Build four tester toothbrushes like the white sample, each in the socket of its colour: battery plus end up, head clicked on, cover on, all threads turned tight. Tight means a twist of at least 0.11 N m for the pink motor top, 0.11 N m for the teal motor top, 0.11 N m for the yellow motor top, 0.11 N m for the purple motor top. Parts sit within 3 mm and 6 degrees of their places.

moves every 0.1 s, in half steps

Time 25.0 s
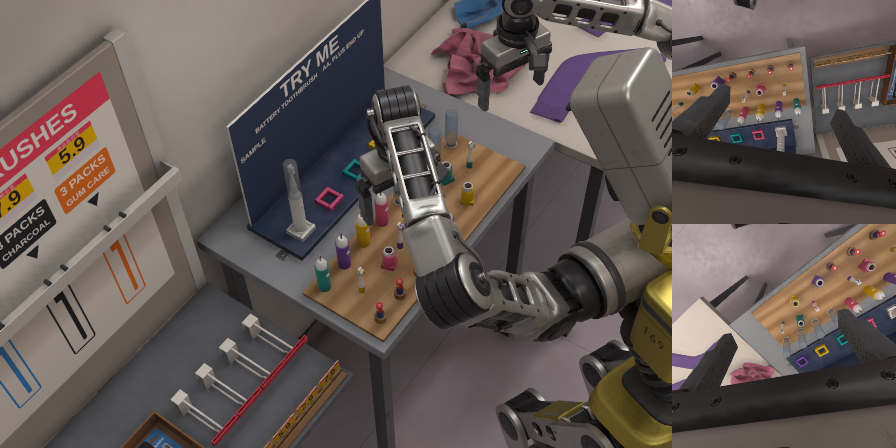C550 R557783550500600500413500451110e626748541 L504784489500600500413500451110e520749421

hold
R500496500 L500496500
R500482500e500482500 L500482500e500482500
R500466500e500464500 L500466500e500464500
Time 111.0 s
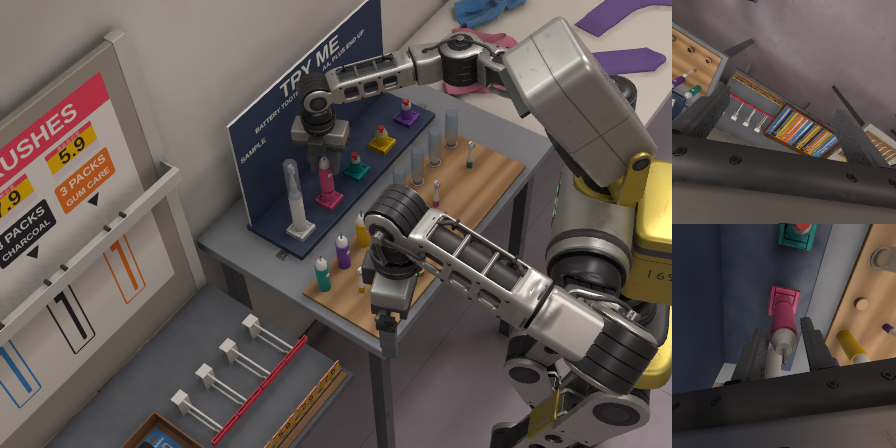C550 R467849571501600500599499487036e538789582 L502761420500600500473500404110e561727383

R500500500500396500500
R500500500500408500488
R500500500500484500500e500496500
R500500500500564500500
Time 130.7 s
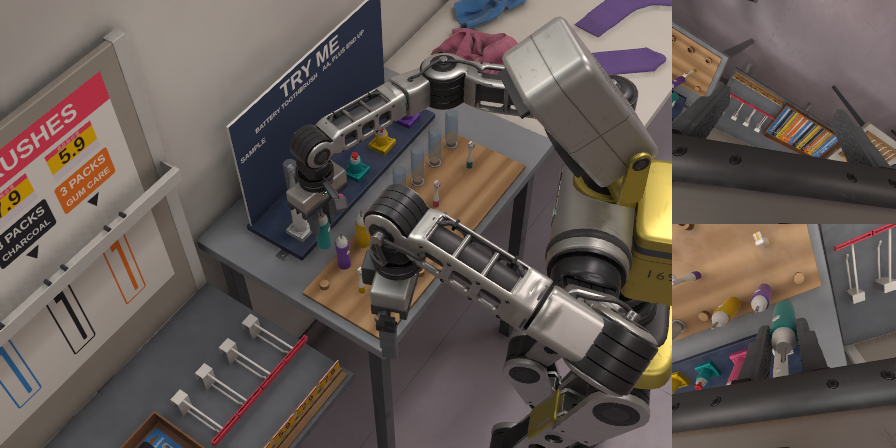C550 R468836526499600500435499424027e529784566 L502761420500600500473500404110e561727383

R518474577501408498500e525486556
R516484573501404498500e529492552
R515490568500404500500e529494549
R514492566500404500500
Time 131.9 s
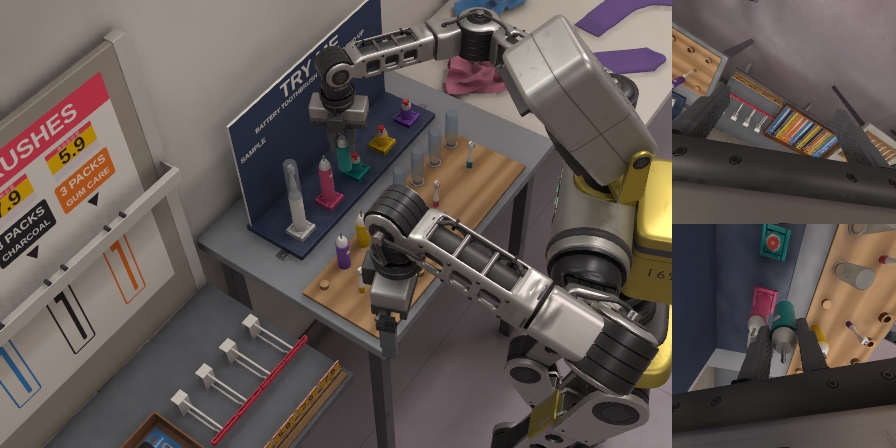C550 R478833572500600500600500491027e547783593 L502761420500600500473500404110e561727383

R518522580500408500500
R518528571502426501500
R514530557502446501500e521502518
R507524535500468500500e513502509
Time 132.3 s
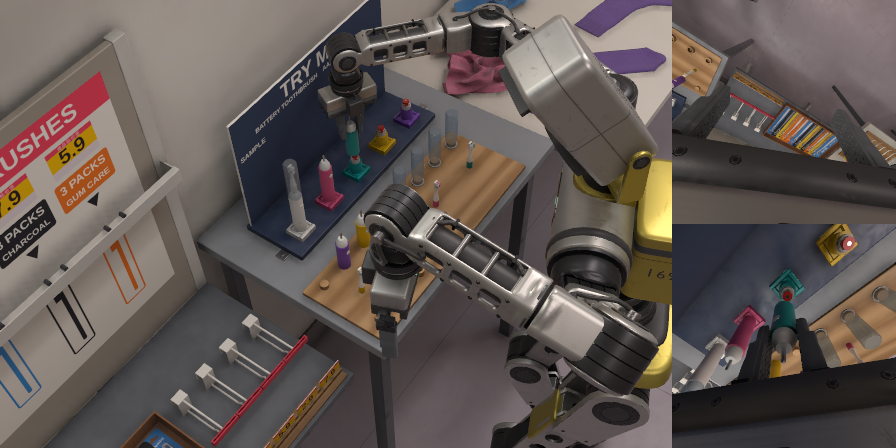C550 R482839588500600500589500546027e553785598 L502761420500600500473500404110e561727383

R504516517500486500500
R503512505
hold
R498500499
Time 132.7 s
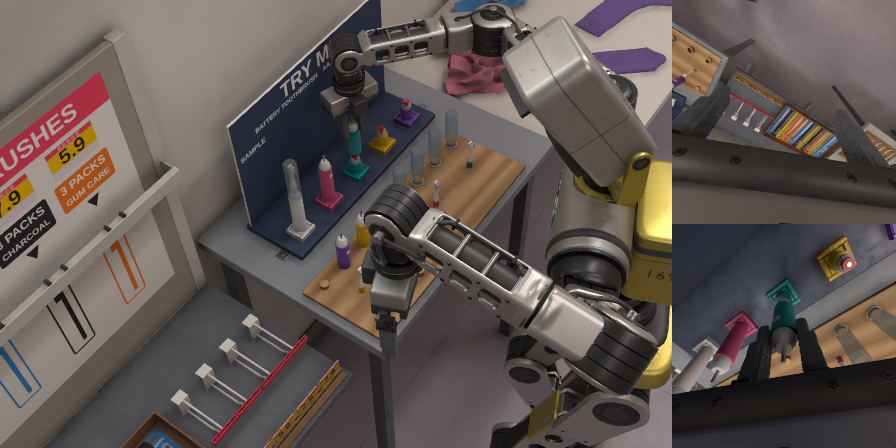C550 R483842590500600500586500551027e554786599 L502761420500600500473500404110e561727383

hold
R500502500
R500514500
R498528499
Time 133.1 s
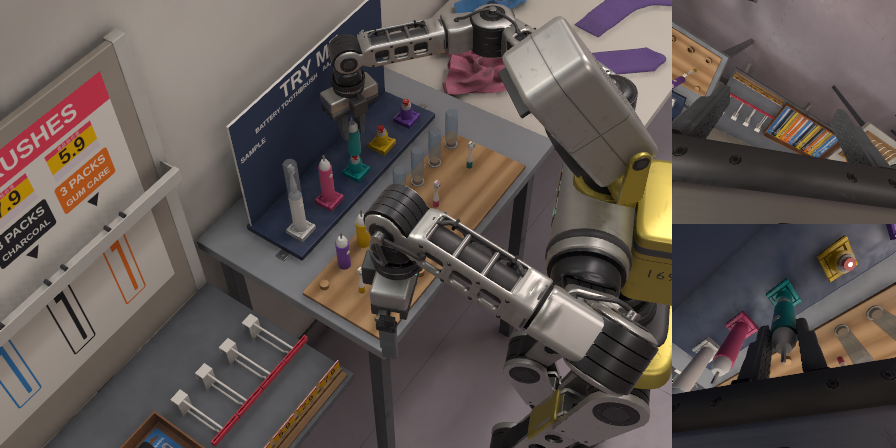C550 R482843590500600500586500551027e554786599 L502761420500600500473500404110e561727383

R498528499
R498518499
R500512500
R500508500
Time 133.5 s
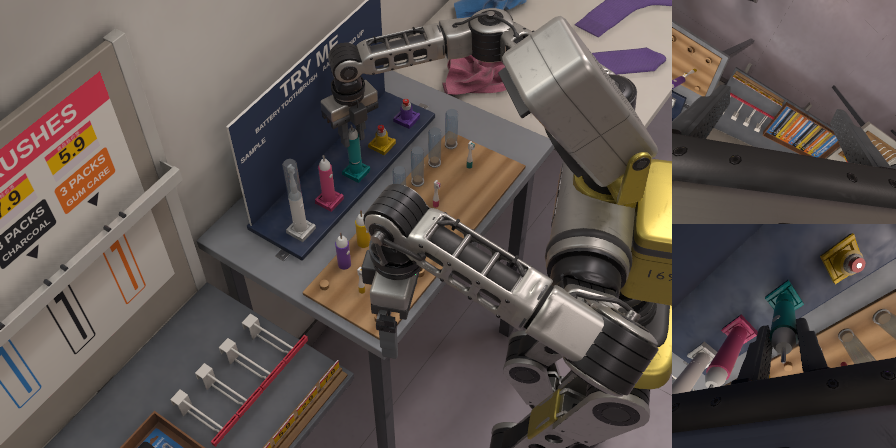C550 R482848590500600500586500551027e554788598 L502761420500600500473500404110e561727383

R500504500
hold
hold
R500502500500544500500
R500502500500588500500
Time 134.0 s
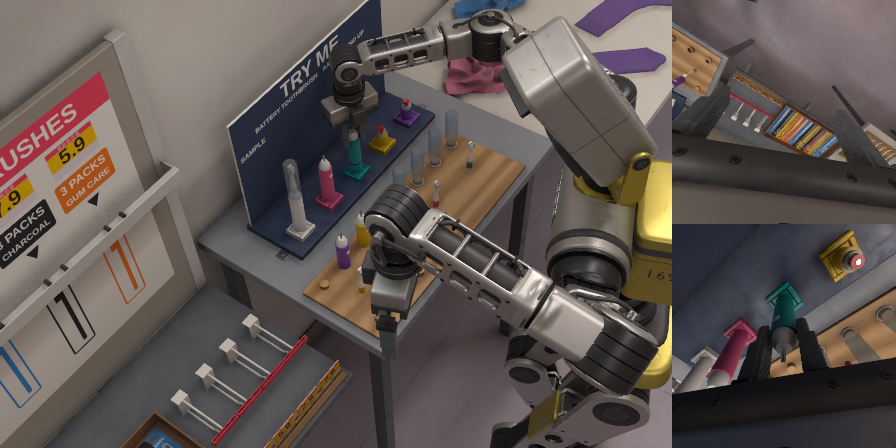C550 R482848590500600500592500539027e554789598 L502761420500600500473500404110e561727383

R500502500500604500500e500498500
R500502500498606499500
R500502500498606499500
R501502498500606500500
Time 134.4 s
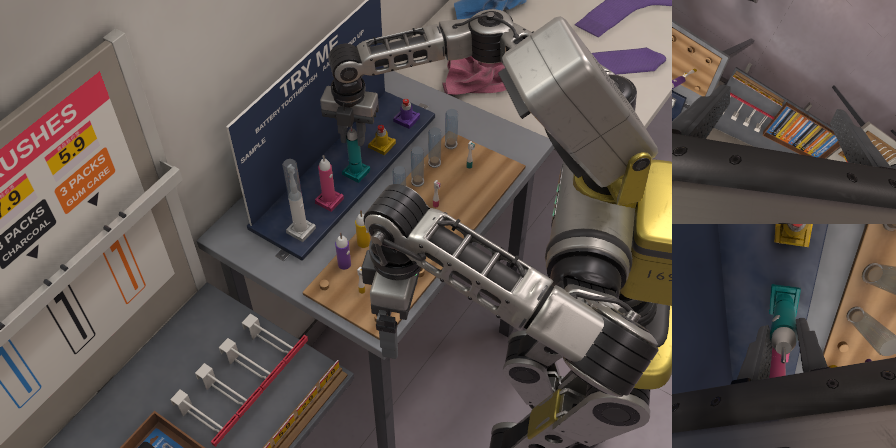C550 R482848590500600500592500461027e554789598 L502761420500600500473500404110e561727383

R501502498500606500500e500500500
R500502500497606500500
R500502500497606500500
R500502497498606499500e498502499
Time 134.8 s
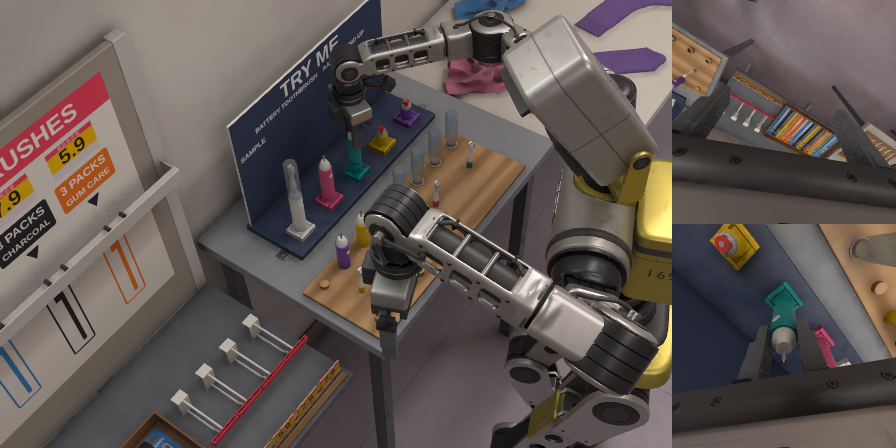C550 R482848590500600500535500406027e554790599 L502761420500600500473500404110e561727383

R500502497498606499500
R500502497498606499500
R500502500498606499500e498500499
R500502500499606502500
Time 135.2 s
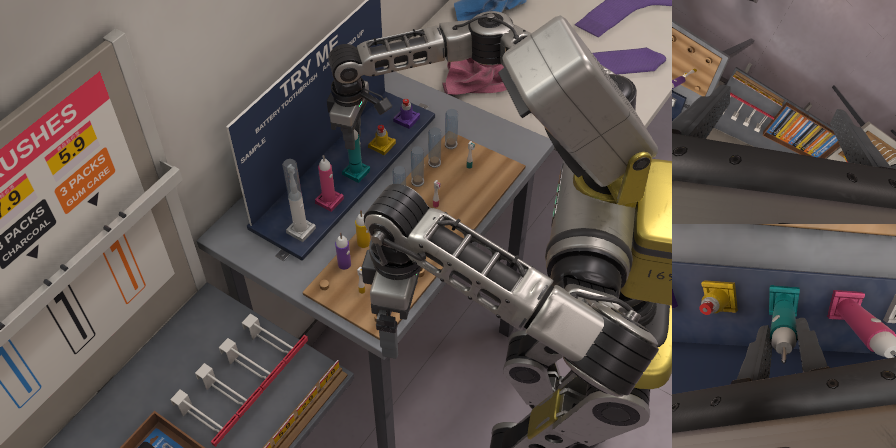C550 R482848590500600500457500410027e554790598 L502761420500600500473500404110e561727383

R500502497499606502500
R498502499500604500500e498502499
R498502499498604499500
R498502499499606502500
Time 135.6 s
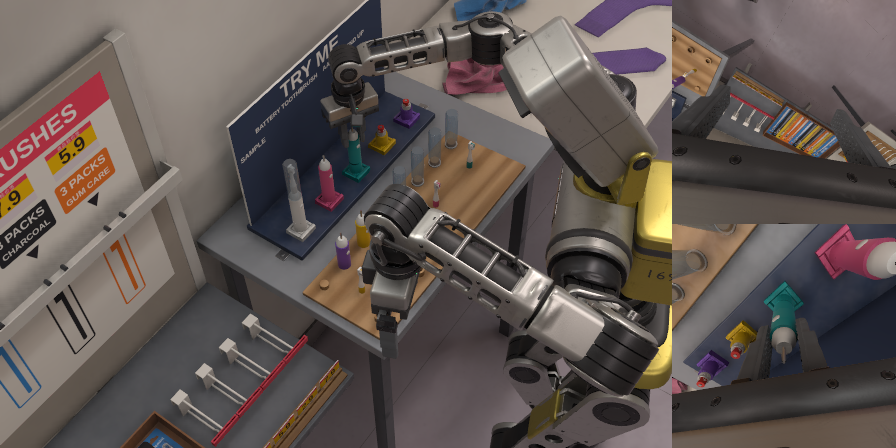C550 R482848590501600500405501469027e554790598 L502761420500600500473500404110e561727383

R500502500499606502500e503498503
R500502500499606502500
R498502499500606500500
R498502499500606500500
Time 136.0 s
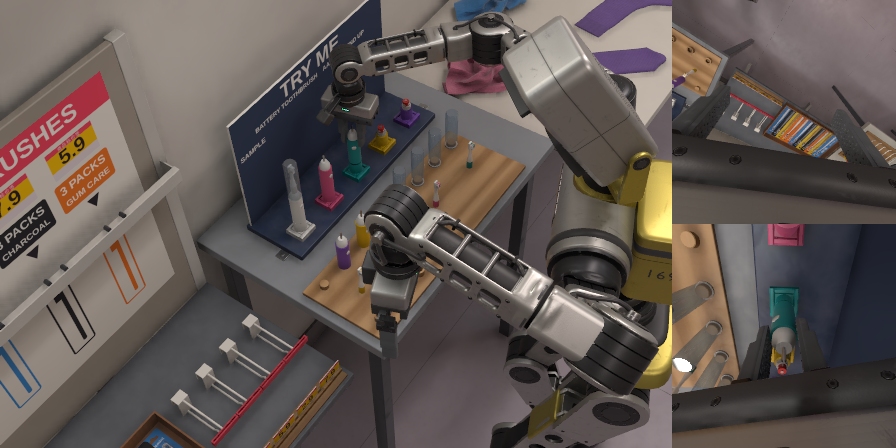C550 R482849590500600500412500547027e554790598 L502761420500600500473500404110e561727383

R498502499499606502500e502500501
R500502500499590502510
R500502500500516500509
R500502500500436500500
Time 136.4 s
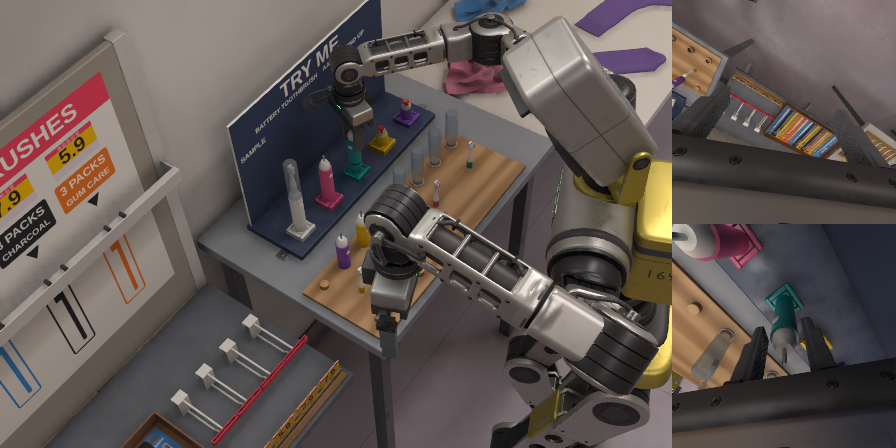C550 R482849590500600500447500585036e554791598 L502761420500600500473500404110e561727383

R500498500500400500500
R500498500500396500500
R500500500500396500500e502494501
R500500500500394500500
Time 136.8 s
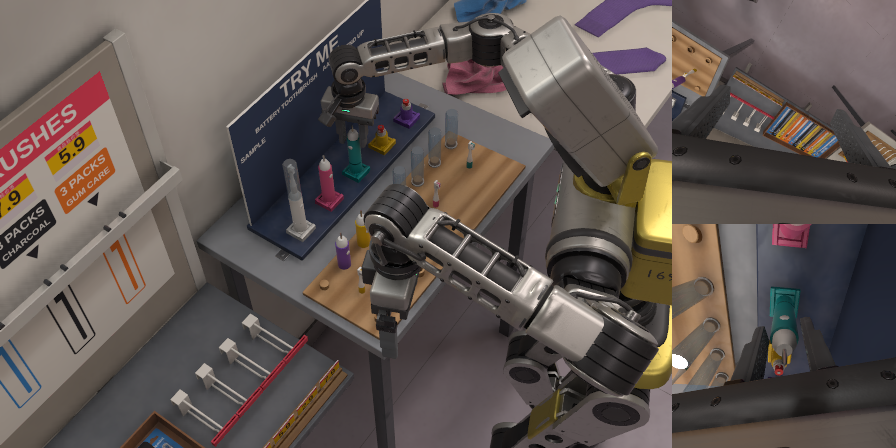C550 R482849590500600500403500523036e554790598 L502761420500600500473500404110e561727383

R499498502500394500500
R500500500500394500500
R500502500500394500500e502492501
R500500500500394500500
